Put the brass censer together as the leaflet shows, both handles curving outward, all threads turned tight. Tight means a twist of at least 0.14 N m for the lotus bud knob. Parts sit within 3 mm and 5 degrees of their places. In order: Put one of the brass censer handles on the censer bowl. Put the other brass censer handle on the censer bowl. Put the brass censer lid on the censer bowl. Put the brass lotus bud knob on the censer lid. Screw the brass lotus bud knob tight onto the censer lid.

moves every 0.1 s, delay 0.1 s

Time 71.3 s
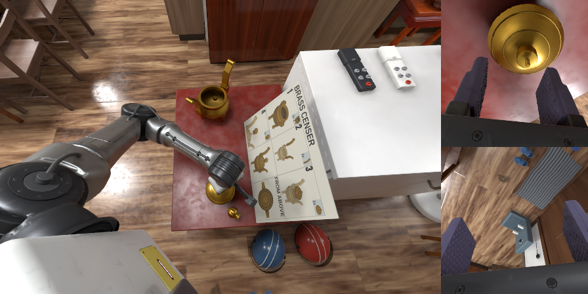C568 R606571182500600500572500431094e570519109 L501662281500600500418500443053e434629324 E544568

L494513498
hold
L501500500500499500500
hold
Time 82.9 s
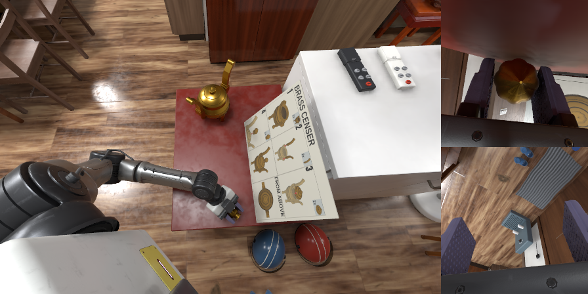C568 R606571182500600500572500431094e570519109 L512681257557567452564500577040e405647292 E544568

L500500500500500500490
L500500500500500500490
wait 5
L500487501503504498500
L499473503507510495500e503492518
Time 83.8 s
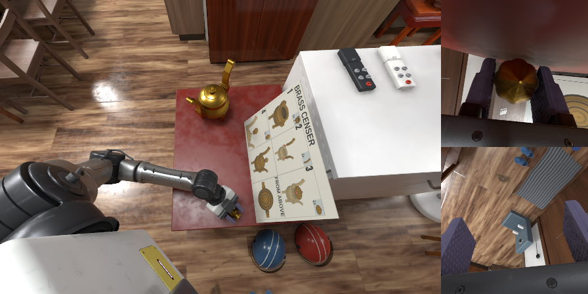C568 R606571182500600500572500431094e570519109 L512681257557567452564500576039e405647292 E544568

L499460509512516490500e505485530
L497456516516521486500e505478538
L496454523518524484500
L494456530519526484500
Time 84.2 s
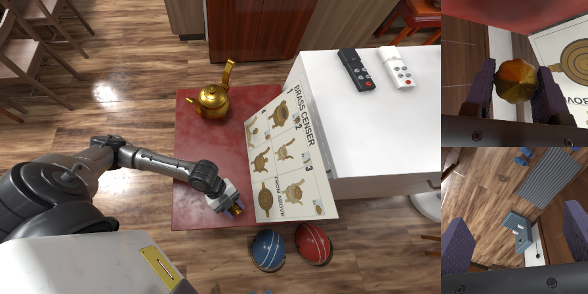C568 R606571182500600500572500431094e570519109 L511665261555568452579476556039e407641303 E544568

L493458538519526484500
L492460544519525484500
L490463549519524484500
L490466553518524485500
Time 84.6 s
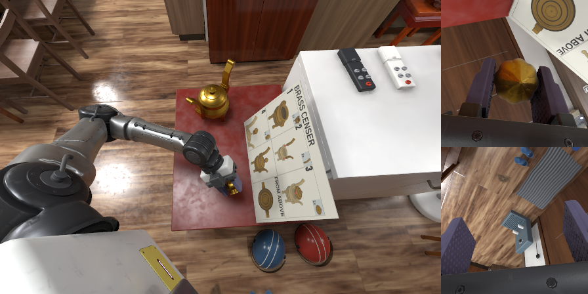C568 R606571182500600500572500431094e570519109 L508648277553569451583447515039e406626321 E544568

L490469556518524485500
L490470558518525485500
L489474559518524485500
L488477560518524485500
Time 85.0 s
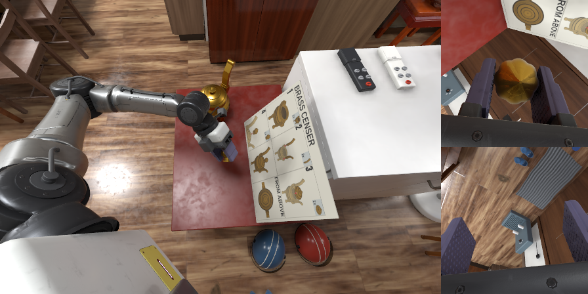C568 R606571182500600500572500431094e570519109 L504635300551571450568432472039e400608330 E544568

L488480561519524484500
L489482561519524484500
L489485561519525484500
L489488560519525484500
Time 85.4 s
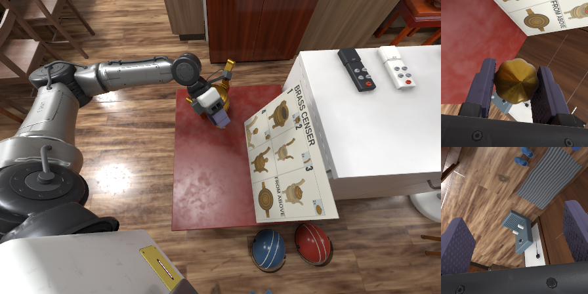C568 R606571182500600500572500431094e570519109 L499627325550572452536432436039e395598333 E544568

L489492558520525484500
L490496555520525485500
L491500550520525485500
L493503545520525484500
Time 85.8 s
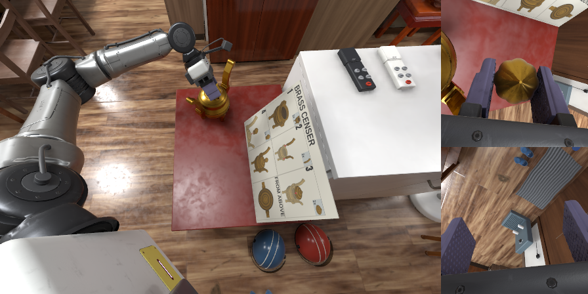C568 R606571182500600500572500431094e570519109 L494624349550574454495449414039e397597334 E544568

L493508538520525484500
L495511532519525485500
L496516523519524485500
L498519515518522486500
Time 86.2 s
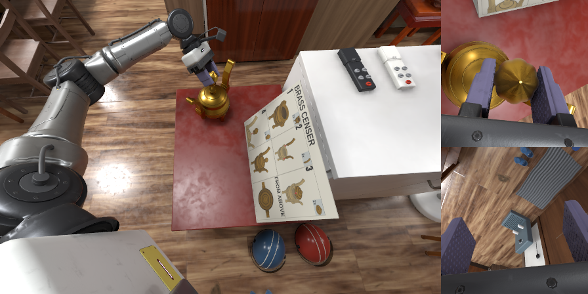C568 R606571182500600500572500431094e570519109 L492627364550574456455479413039e402599335 E544568

L499521508513516490500
L500519503508510494500
L500513501
hold
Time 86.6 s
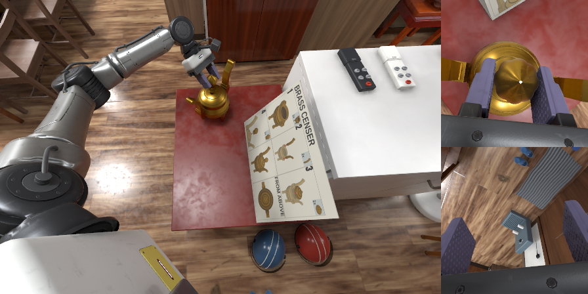C568 R606571182500600500572500431094e570519109 L491635366551575458437500423039e404603335 E544568

L500500501500500500500
hold
hold
L500500500
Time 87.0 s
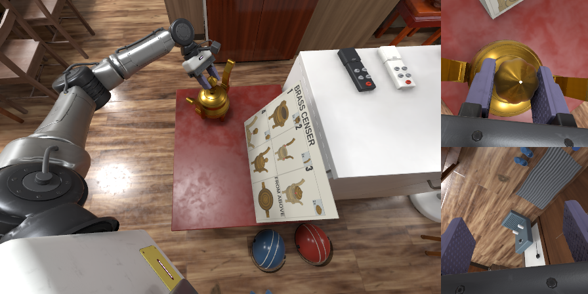C568 R606571182500600500572500431094e570519109 L491635367551575458437500423039e404604334 E544568

L500501500
L500503500
L500505500
L500506500
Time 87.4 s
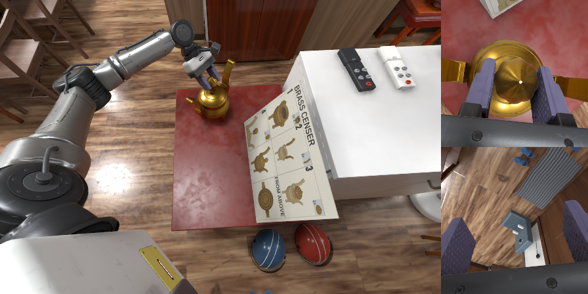C568 R606571182500600500572500431094e570519109 L491636366551575458437500423039e404604334 E544568

L500505500
L500505500
hold
L500502500
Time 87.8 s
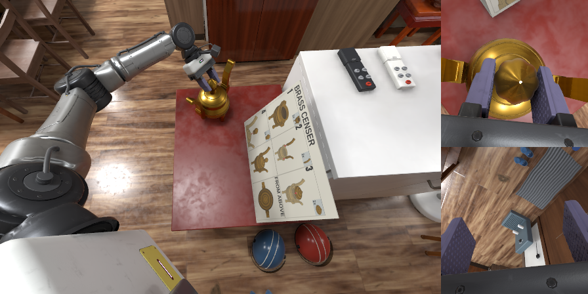C568 R606571182500600500572500431094e570519109 L491638367552574457437500423039e405605334 E544568

L500499500500500500500
hold
hold
hold
hold
hold
L500500500500500500512
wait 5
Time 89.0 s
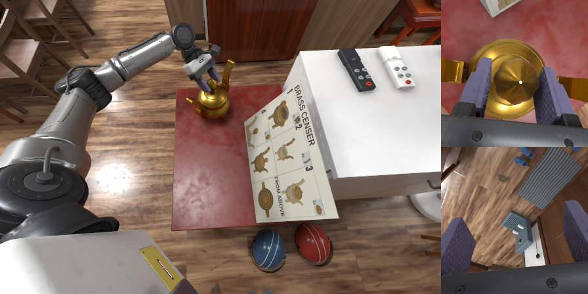C568 R606571182500600500572500431094e570519109 L491638367552574457437500423051e405605334 E544568

L500500500502500502500
L500501500505500506500
L500501500509500511500
L500501501512500515500
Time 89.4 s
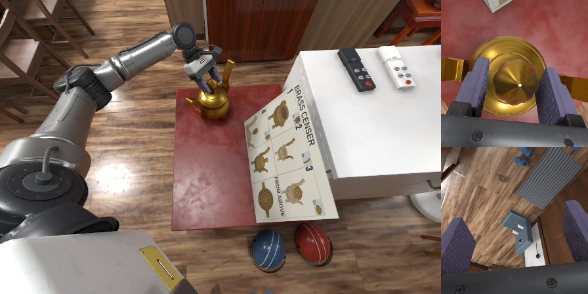C568 R606571182500600500572500431094e570519109 L491639366547579461437500423051e405604334 E544568

L499500501515500518500
L499500501516500519500
L499500501516500519500
L500500501515500519500
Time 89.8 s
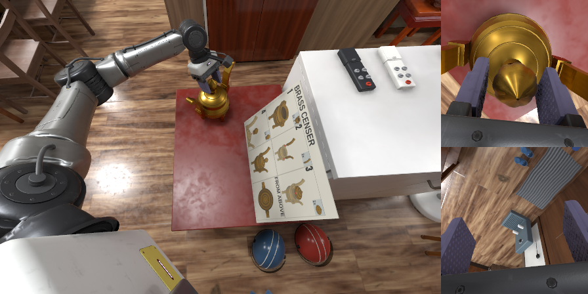C568 R606571182500600500572500431094e570519109 L491639367525595479437500423051e407601337 E544568

L500499500514500517500
L500499500512500515500
L499499500508495511500
L499500500504484506500
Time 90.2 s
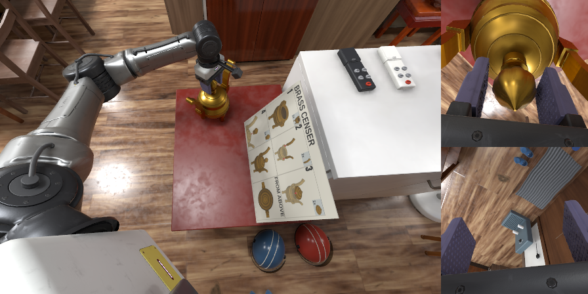C568 R606571182500600500572500431094e570519109 L491639367502600498437500422051e413599339 E544568

L500500500501470502500
L500500500500458500500
L500500500500452499500
L500500500500450500500
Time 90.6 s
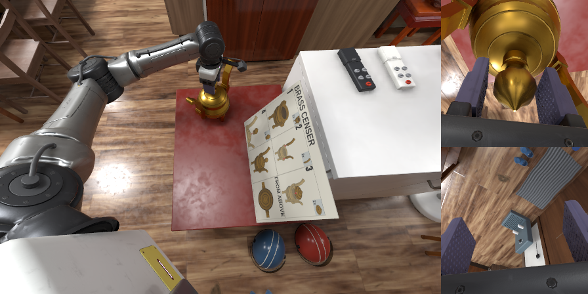C568 R606571182500600500572500431094e570519109 L491639367500600500479500402051e415601339 E544568

L500500500500449500500
L500500500500449500500
L500501500500452500500
L500500500500460500500
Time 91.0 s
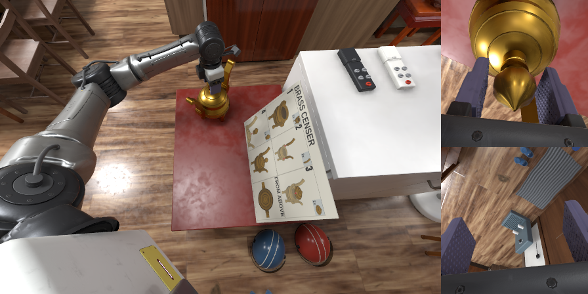C568 R606571182500600500572500431094e570519109 L491638367500600500549500413051e415604338 E544568

L500500500500472500500
L500500500500486500500e499499500
hold
hold
